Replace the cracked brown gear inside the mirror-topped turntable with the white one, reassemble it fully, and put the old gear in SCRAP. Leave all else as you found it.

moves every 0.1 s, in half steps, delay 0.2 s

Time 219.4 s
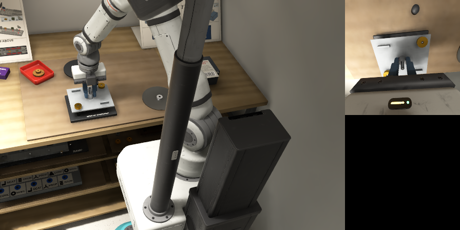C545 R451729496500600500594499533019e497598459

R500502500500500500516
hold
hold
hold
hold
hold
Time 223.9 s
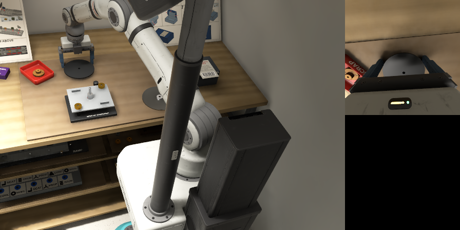C545 R429742557500600501594500534110e481639494

hold
hold
hold
R501482498
R502460495
R508438477
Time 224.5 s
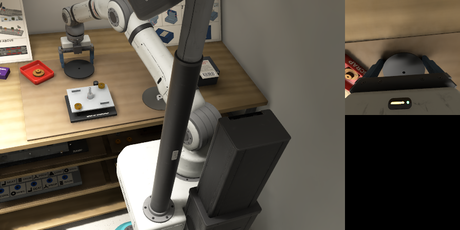C545 R429741557501600500594500534109e482638494

R514428458
R523428440
R528436429
R529446421
R531452417
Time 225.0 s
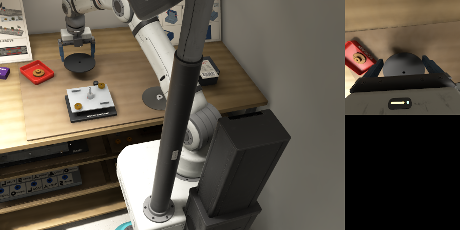C545 R432725547500600501594500534109e487620484

R532458414
R533464412
R534472410
R534480410
R532492414
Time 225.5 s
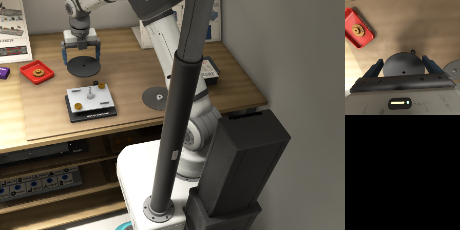C545 R441714524500600501594500534109e497602467

R528504423
R519516449
R509522475
R503518493
R501506498
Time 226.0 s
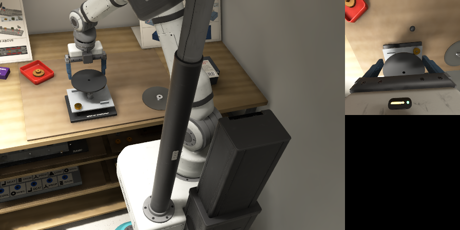C545 R448714505500600500594500534109e501596459

hold
hold
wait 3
R500502500
R500504500
R500504500
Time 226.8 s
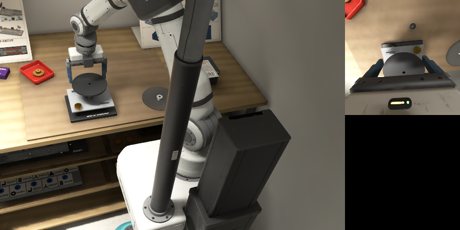C545 R448716505500600500594500534109e501596459

R500504500
R501506498
R501506498
R500506500
R500506500
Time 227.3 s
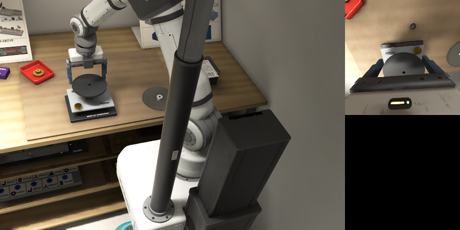C545 R448718505500600500594500534109e500597459

R500504500
hold
hold
R500508500
R500516500
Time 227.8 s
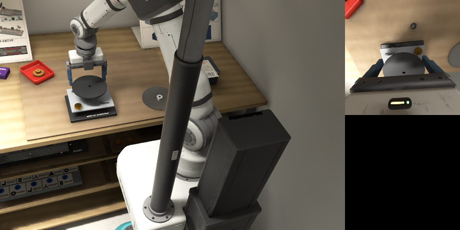C545 R448719505500600500594500534109e500597460

R500520500
R500520500
R500518500
R500514500
R500506500
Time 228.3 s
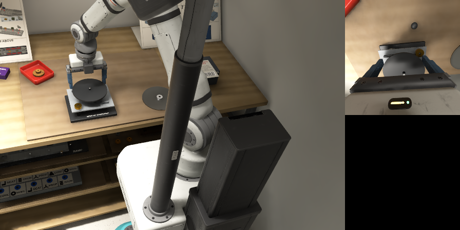C545 R448724505500600500594500534109e497599462

R500502500
hold
hold
R500500500502500501510
hold
hold
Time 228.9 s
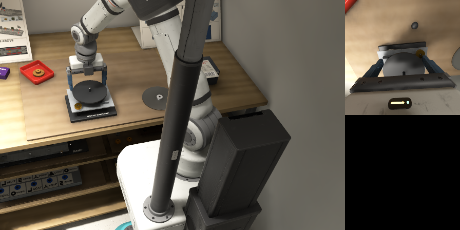C545 R448725505500600500594500534109e497600462

hold
hold
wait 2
R498490505
R499476513500500500490
R510464511500500500484
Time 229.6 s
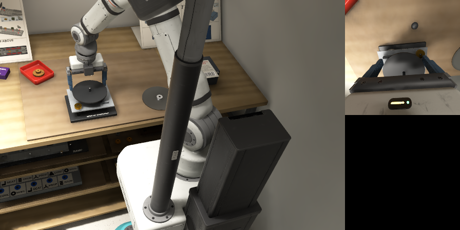C545 R448724505500600501594500534110e497599462

R532462508500500500465
R562470508
R588480513498500499467
R604492516
R606502517500500500472
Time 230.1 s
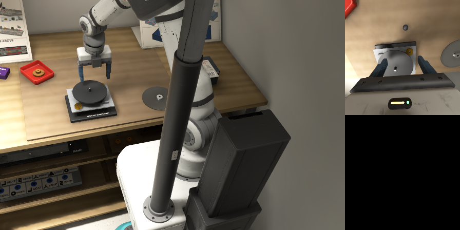C545 R460716508500600500594500534076e507594459

R606508517
R607512515500500500481
R606518517
R604524516
R604528516
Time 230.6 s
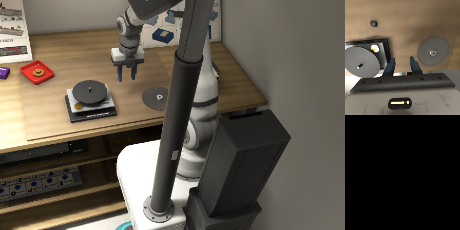C545 R489719513499600500594501534039e520590460

R601534515
R592544515
R579552514
R551552510
R524542504
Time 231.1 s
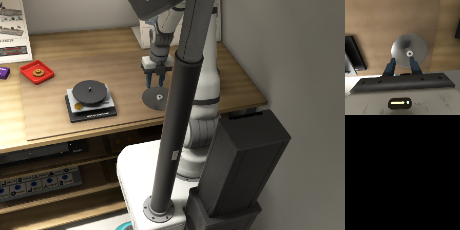C545 R514729517499600500594501534039e528592468

R508524501
hold
hold
hold
hold
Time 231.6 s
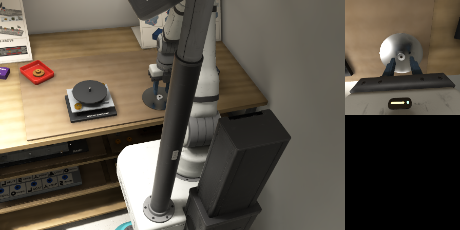C545 R518735517500600500594500534039e528595473

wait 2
R496514498
R495528498
R496532498
R500526500
R500514500
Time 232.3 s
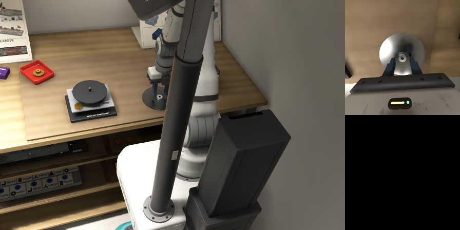C545 R517740517500600500594500534039e527597477

R500504500
hold
R501500498500500500461
R500500500
hold
hold
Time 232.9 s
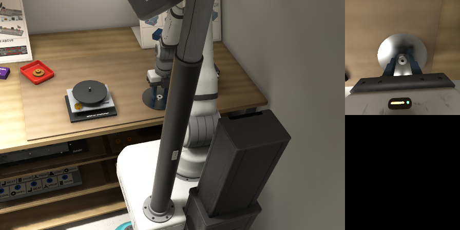C545 R517742517500600500594500534039e526599479

hold
hold
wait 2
R498480499
R493460497
R474442490
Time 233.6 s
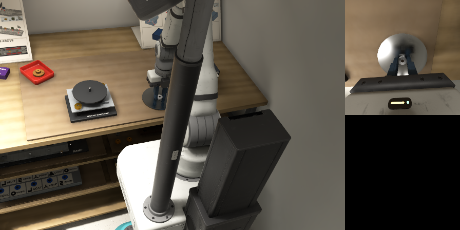C545 R517741517500600500594500534023e527598477

R454434486
R435434479
R424442474
R417450474
R413458474
